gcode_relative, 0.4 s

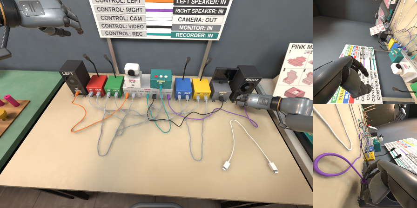R 612 -456 26, 65 4 -76, 19 96 21, 0, tips 18 36 107, 25 59 109, 6 45 63, -14 43 56. L 591 264 406, 75 -5 -66, -19 94 -28, 11, tips 16 -27 124, 25 -65 125, 6 -44 75, -13 -40 66. Base. Head 0 50. Camera 127 0 600, 64 0 -77, 0 -100 0

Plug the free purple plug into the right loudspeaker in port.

T1 G91 G1 X3.7 Y-0.4 Z1.2 A0.0 B-1.0 C0.0 S0.0
